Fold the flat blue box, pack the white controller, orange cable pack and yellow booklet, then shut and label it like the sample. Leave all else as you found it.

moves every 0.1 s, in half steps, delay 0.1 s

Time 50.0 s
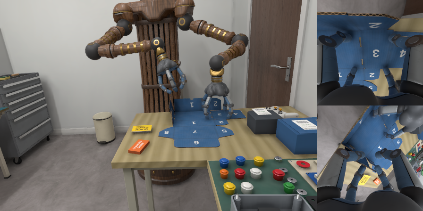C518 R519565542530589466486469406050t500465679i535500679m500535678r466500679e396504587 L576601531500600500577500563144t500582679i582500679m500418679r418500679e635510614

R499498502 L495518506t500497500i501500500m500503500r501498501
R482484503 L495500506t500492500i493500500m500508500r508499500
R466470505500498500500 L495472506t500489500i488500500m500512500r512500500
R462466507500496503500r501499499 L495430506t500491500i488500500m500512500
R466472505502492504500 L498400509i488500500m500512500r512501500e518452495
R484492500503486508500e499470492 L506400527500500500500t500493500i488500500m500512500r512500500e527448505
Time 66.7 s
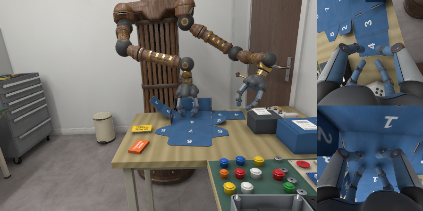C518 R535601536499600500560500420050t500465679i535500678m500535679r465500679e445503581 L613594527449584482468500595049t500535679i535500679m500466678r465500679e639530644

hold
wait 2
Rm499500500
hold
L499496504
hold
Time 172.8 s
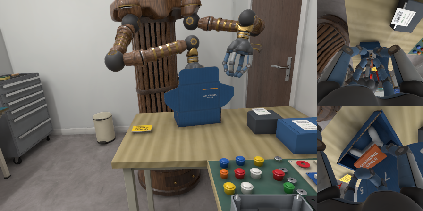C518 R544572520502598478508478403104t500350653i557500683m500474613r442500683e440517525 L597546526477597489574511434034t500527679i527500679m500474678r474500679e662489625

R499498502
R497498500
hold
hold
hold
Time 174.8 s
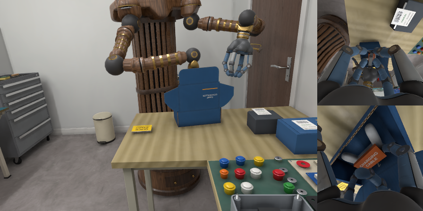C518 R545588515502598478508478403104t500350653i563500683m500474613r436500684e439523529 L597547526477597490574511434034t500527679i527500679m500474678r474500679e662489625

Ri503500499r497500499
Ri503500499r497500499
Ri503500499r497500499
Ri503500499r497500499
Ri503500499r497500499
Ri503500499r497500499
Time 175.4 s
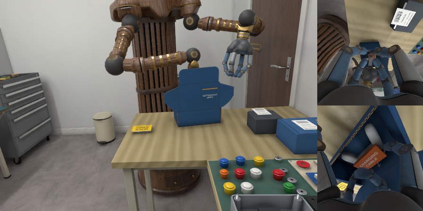C518 R545588515502598478508478403104t500350653i568500682m500474613r431500682e439523529 L597547526477597490574511434034t500527679i527500679m500474678r474500679e662489625

Ri503500499r497500499
Ri502500499r498500499
R497494503t500501501i499500498r502500498
R498476509
R497456516t500501501e506482490
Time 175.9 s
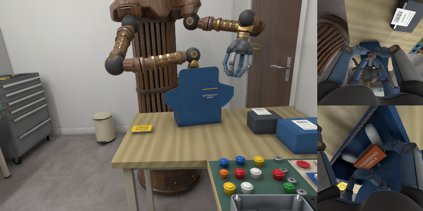C518 R545587515502598478508478403104t500350654i570500680m500474613r429500680e439523529 L597547526477597490574511434034t500527679i527500679m500474678r474500679e662489625

R492440527e503476487
R481436531e495480490
R454454513e466488499
R427476492502502501500e435492510
R408488481e418492518
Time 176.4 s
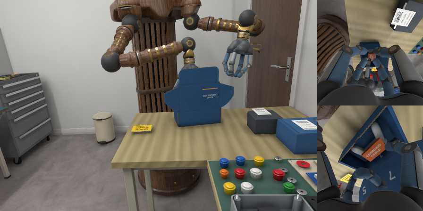C518 R538573519502597478508478403103t500351654i570500679m500474613r430500679e435518527 L598547526477597489574511434034t500527679i527500679m500474678r474500679e662489625

R400494474503502500500e407492525
R397494471504502501500e407492530
R399492473e410488533
R399494473502504501500e413484536
R400494474e416484541
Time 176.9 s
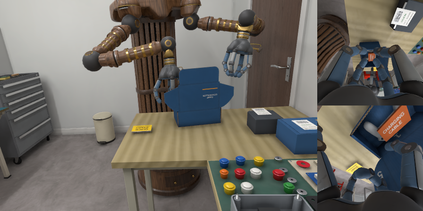C518 R511571511502598480506480402103t500351654i570500679m500474613r430500679e409516534 L597547526477597489574511434034t500527679i527500679m500474678r474500679e662489625

R400494474503502503500e422484544
R399494473504502501500e426482545
R400494471e429482547
R402492473502502501500e435482547
R410494475502504501500e446482543
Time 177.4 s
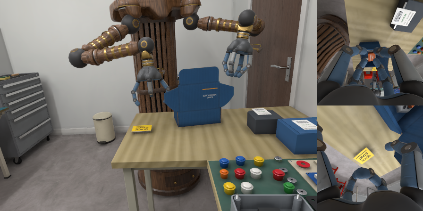C518 R483570503501598482505482402103t500351654i570500679m500474613r430500679e385511548 L597546526477597490574511434034t500527679i527500679m500474678r474500679e662489625

R425496477502504501500e461484532
R461502471504508501500
R492514469507512501500
R506542478504510501500
R507568492
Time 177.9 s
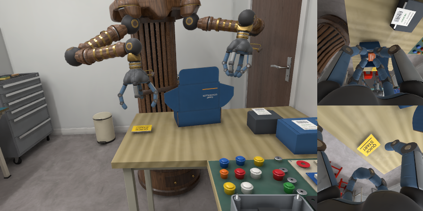C518 R470572495500599486498486401103t500351654i570500679m500474613r430500679e377509554 L597546526477597490574511434034t500527679i527500679m500474678r474500679e662489625

R503568500499502502500e513530506
R500554503e509520505
R499528504
hold
hold
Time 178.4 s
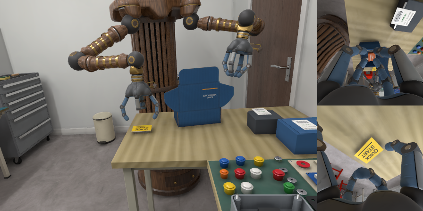C518 R470587494499599486496486401103t500351654i570500679m500474613r430500679e380515556 L597546526477597490574511434034t500527679i527500679m500474678r474500679e662489625

R502498501
R502502501t500499499
R503514503
R503528503
R502534501
R502530501
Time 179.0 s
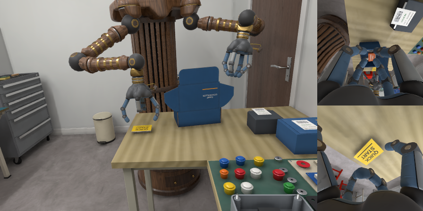C518 R471590494499599486496486401104t500350653i570500679m500474613r430500679e381517556 L597547526477597490574511434034t500527679i527500679m500474678r474500679e662489625

R502526501
R500526503
R500526503e506508500
R500524503e504506498
R500512503
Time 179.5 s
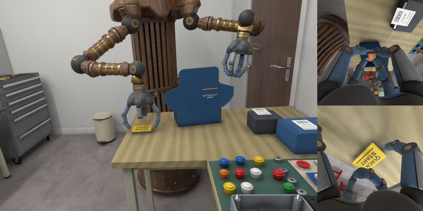C518 R471599494499599486496486401104t500350653i570500679m500474613r430500679e382521557 L597547526477597490574511434034t500527679i527500679m500474678r474500679e662489625

R500502503
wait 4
R502498501
hold
hold
hold
Ri495500501r505500501
Ri497500501r503500501
Ri497500501r503500501
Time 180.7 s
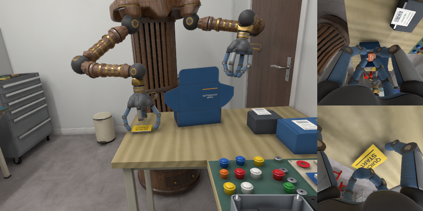C518 R471601494499599486496486401104t500350653i569500679m500474613r431500679e382521558 L597547526477597490574511434034t500527679i527500679m500474678r474500679e662489625

Ri497500501r503500501
Ri497500501r503500501
Ri497500501r503500501
Ri497500501r503500501
Ri497500501r504500501
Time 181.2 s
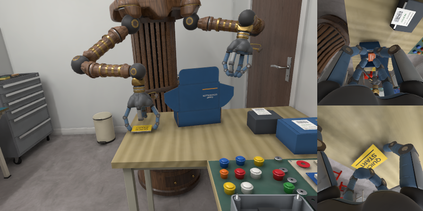C518 R471601494499599486496486401104t500350653i564500681m500474613r436500681e382521558 L597547526477597490574511434034t500527679i527500679m500474678r474500679e662489625

Ri496500501r504500501
Ri496500501r505500501
Ri495500500r505500500
Ri494500500r506500500
R500496503i494500499r507500499
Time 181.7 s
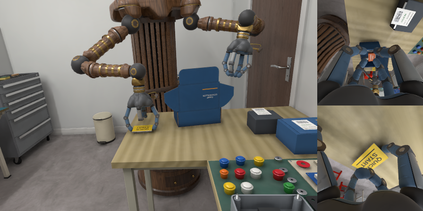C518 R471601494499599486496486401104t500350653i559500682m500474613r442500682e382521558 L597547526477597490574511434034t500527679i527500679m500474678r474500679e662489625

R500482503
R500464503
R500444503
R503428503e496472483
R502412501e496462478
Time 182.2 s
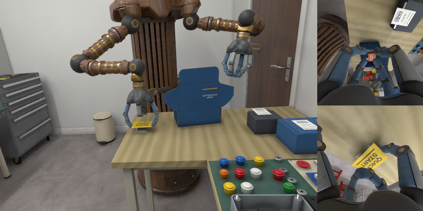C518 R471593494499599486496486401104t500350653i558500682m500474613r443500682e381519557 L597547526477597490574511434034t500527679i527500679m500474678r474500679e662489625

R500402503e493458478
R496416510498498499500e488460487
R494438519497494500500e486470495
R502464528497490500500
R521486534497490500500
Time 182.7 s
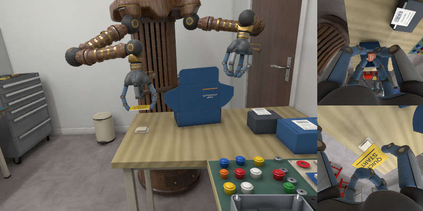C518 R470571496500599485499485401104t500350653i558500682m500474613r443500682e377509554 L597547526477597490574511434034t500527679i527500679m500474678r474500679e662489625

R555498532497494500500
R584502528497496500500
R598504525e573514441
R602502526497498500500e580510439
R603502529e583514445
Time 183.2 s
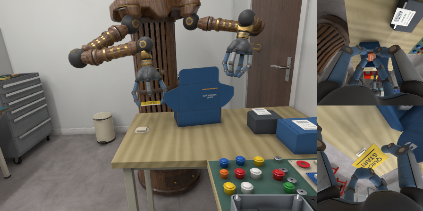C518 R487570504501598482504482402104t500350653i558500682m500474613r443500682e387512546 L597547526477597490574511434034t500527679i527500679m500474678r474500679e662489625

R601502530497498500500e589516447
R600500529e590514451
R600500529498498499500e593514457
R600502529497496497500e594512463
R601502527496496499500e597510465
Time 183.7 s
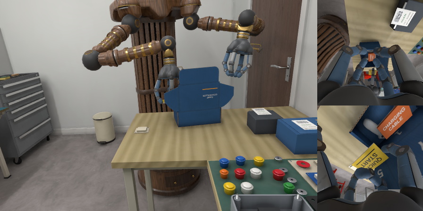C518 R515571511501598481506481402104t500350653i558500682m500474613r443500682e411515533 L597547526477597490574511434034t500527679i527500679m500474678r474500679e662489625

R598502527e600508471
R595502528e596508478
R579500522497498497500e580502485
R556500517e557500489
R526500510
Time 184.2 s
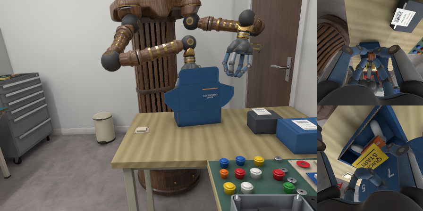C518 R541572518501598478507478403104t500350653i558500682m500474613r443500682e437517526 L598547526477597490574511434034t500527679i527500679m500474678r474500679e662489625

hold
R497498500
hold
hold
hold
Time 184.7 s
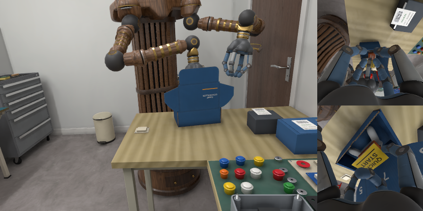C518 R545572519502598478508478403104t500350653i558500682m500474613r443500682e441517525 L597547526477597490574511434034t500527679i527500679m500474678r474500679e662489625

R497498500
hold
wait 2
R498514496
R498532487
R498544485
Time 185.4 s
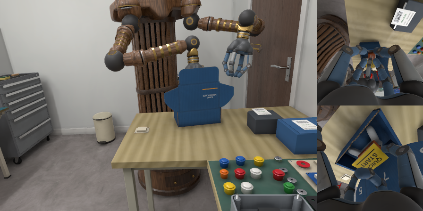C518 R545573519502598478508478403104t500350653i558500682m500474613r443500682e440517525 L597547526477597489574511434034t500527679i527500679m500474678r474500679e662489625

R499546486
R499538489e500508506
R500528494
R498520499
R497516503
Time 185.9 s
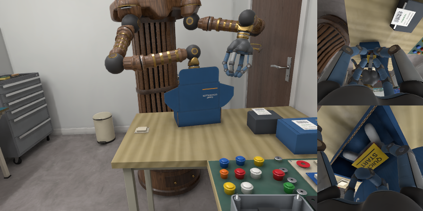C518 R545585515502598478508478403104t500350653i558500682m500474613r443500682e440521527 L597547526477597490574511434034t500527679i527500679m500474678r474500679e662489625

R497508503
R499502502
hold
hold
Ri507500500r493500500
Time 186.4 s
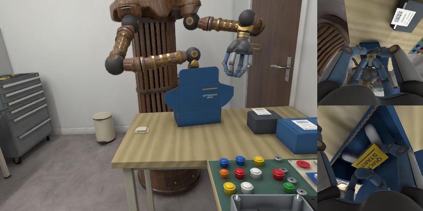C518 R545587515502598478508478403104t500350653i558500682m500474613r443500682e439522528 L597547526477597490574511434034t500527679i527500679m500474678r474500679e662489625

Ri508500501r492500501
Ri508500501r492500501
Ri504500499r496500499
Ri503500499r497500499
Ri503500499r497500499
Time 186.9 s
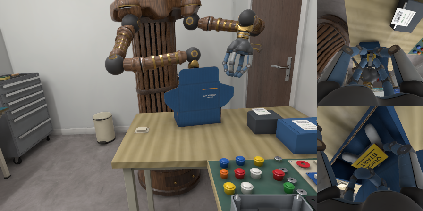C518 R545587515502598478508478403104t500350653i567500683m500474613r435500683e439522528 L597547526477597490574511434034t500527679i527500679m500474678r474500679e662489625

Ri503500499r497500499
Ri503500499r497500499
Ri503500499r497500499
Ri503500499r497500499
Ri501500499r497500499
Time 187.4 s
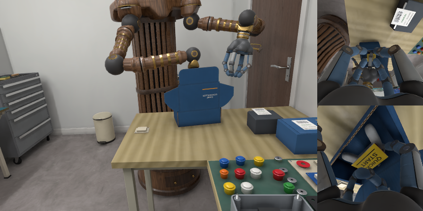C518 R545587515502598478508478403104t500350653i571500681m500474613r431500681e439522528 L597547526477597490574511434034t500527679i527500679m500474678r474500679e662489625

Ri500500499r498500499
R497494503t500530521i498500498m500515534r502500498 L497498500
R498476509t500549526i493500499m500553566r508500499 L493498486502500501500
R497456519t500545519i488500499r512500499 L488500471503500500500
R495442530499498502500t500529506i488500500r512500500e506478487 L476502452506500500500
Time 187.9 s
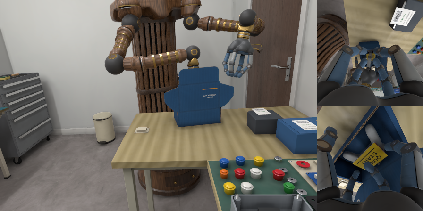C518 R545584516502597478508478403094t500388677i567500679m500502664r433500679e439522528 L597547524476597490574512434034t500527679i527500679m500474678r474500679e661489624

R491438535499494502500t500518501i488500500r512500500e503474484 L466502438508500499500
R483454522499484502500t500516500i488500500r512500500e491476489 L463500433508500499500
R476474509499474504500t500516500i488500500r513500500e478476492 L464500434506500500500
R472482502497468503500t500517500i488500500r513500500e467470492 L471500448506500500500
R470484501497464503500t500514500i488500500r513500500 L479500466
